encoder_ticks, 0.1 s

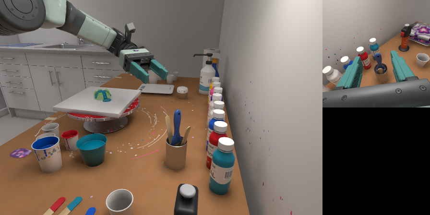R joints -33 77 -8 35 -55 100 -63, 610 112 258, 13 -93 -34, -99 -14 2, 60. Camera 329 -357 398, 50 77 -40, 84 -54 1
1669,2929,1956,2450,1424,3187,1336,60

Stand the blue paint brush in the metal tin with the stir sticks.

1664,2927,1954,2428,1423,3204,1318,60
